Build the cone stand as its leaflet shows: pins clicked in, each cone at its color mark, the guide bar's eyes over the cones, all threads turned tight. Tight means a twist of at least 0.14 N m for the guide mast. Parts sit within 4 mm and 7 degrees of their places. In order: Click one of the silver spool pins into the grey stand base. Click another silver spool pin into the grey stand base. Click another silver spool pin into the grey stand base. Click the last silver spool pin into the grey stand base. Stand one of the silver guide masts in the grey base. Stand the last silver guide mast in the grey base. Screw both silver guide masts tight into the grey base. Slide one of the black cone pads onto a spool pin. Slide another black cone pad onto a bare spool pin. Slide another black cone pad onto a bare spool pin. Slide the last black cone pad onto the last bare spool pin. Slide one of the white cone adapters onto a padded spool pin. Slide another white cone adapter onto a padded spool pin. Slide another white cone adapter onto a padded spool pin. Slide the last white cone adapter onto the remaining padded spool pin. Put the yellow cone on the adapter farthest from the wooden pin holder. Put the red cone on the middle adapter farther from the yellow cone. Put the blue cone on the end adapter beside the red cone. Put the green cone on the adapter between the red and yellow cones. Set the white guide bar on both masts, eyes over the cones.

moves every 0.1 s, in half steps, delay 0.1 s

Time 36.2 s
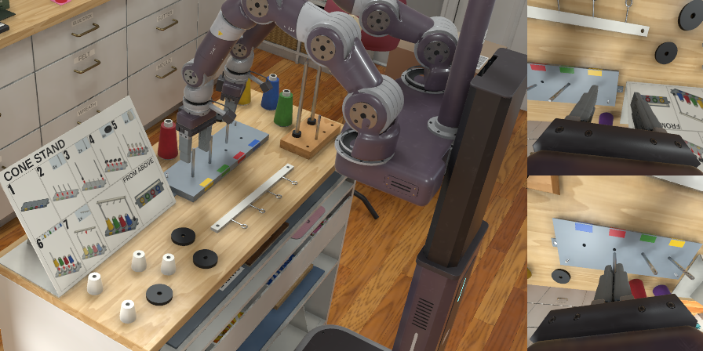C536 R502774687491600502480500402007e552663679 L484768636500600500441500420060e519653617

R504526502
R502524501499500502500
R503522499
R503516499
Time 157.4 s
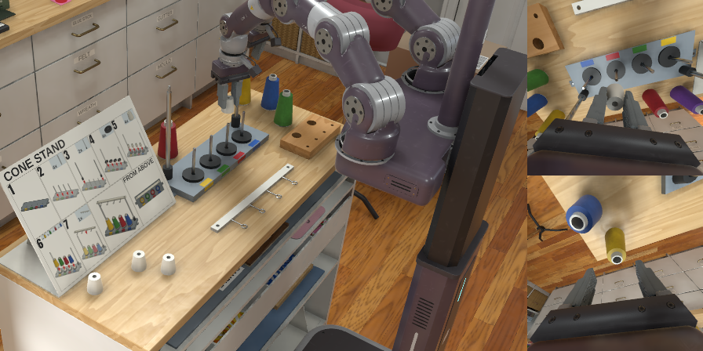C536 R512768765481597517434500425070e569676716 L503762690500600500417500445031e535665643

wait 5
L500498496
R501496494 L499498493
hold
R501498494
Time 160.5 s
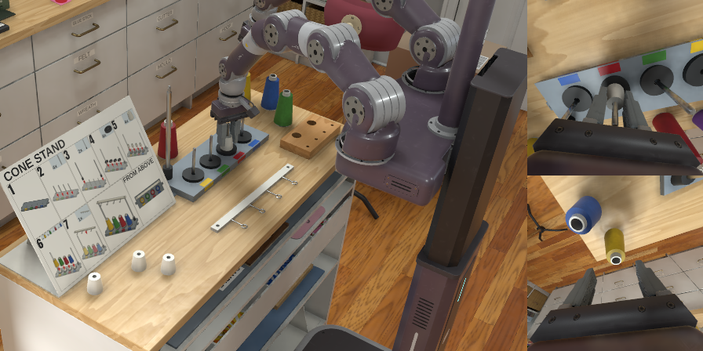C536 R512768764481597517434500425070e569675716 L504791687500600500417500445031e532685647

hold
L502502496500500500515
hold
hold
hold
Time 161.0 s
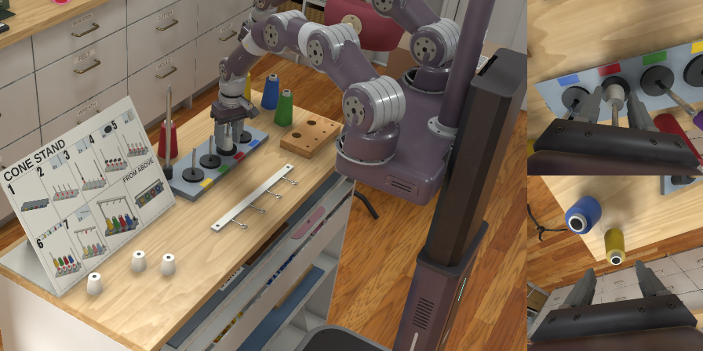C536 R512768764481597517434500425070e569676716 L504792687500600500417500445046e532685647

L502488496
L502474496
L501460494
L502452492
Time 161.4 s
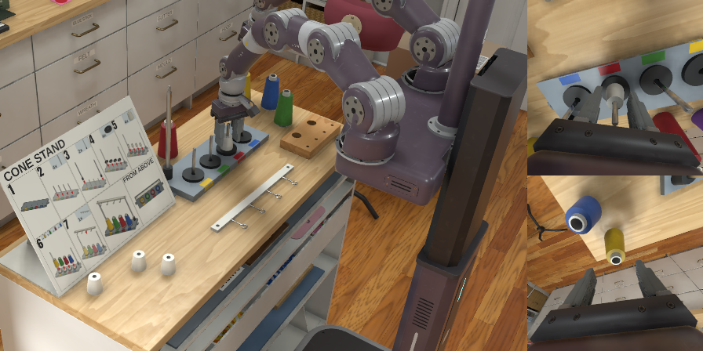C536 R512768764481597517434500425070e569675716 L504790687500600500417500445046e533683647

L510454476
L517466451
L528480425500498500500
L533490405
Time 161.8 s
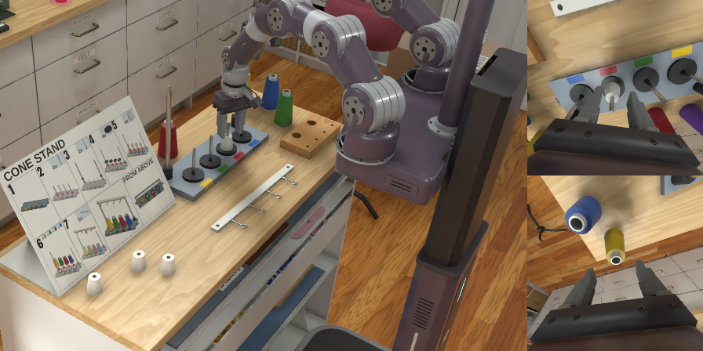C536 R512768764481597517434500425070e569675716 L505781682500600500417500445046e534672643

L533496391498496499500
L524500387498494499500
L510504383498494499503
L495504382498494499500
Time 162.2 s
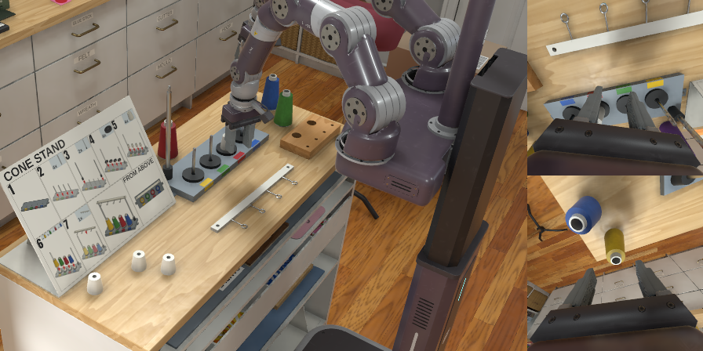C536 R512768764481597517434500425070e569676716 L511780661499600500418500442046e534662635

L482504382
L471504386500496500500
L466506388498494499505
L458504390498494499500
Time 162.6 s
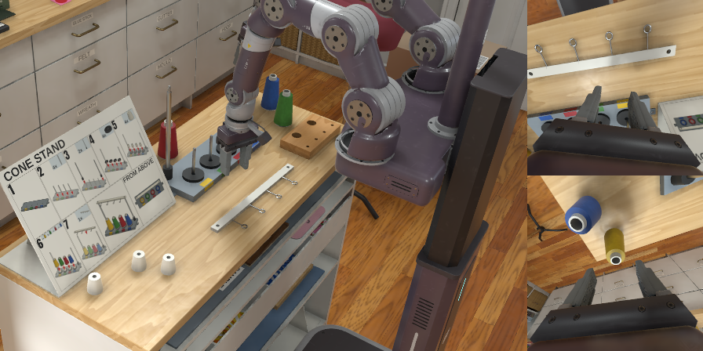C536 R512768764481597517434500425070e569676716 L508781638500600501420500440049e528658622

L453504390498494499500
L451504391499494502500
L451504391499494502503
L451504391497494501500
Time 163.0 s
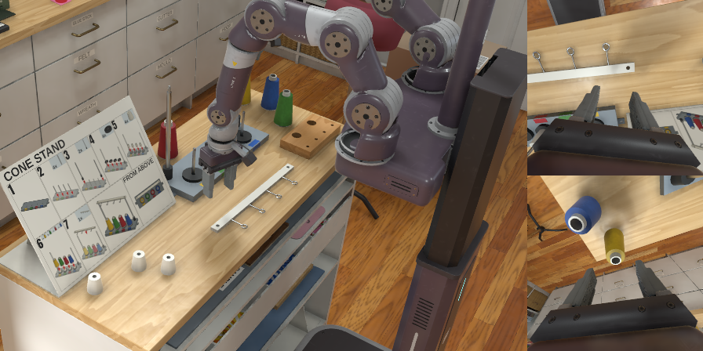C536 R512768764481597517434500425070e569676716 L499782616500600501423501436054e519658607

L451504391497494501500
L451504391497496501500
L452502392497494501500
L452502392
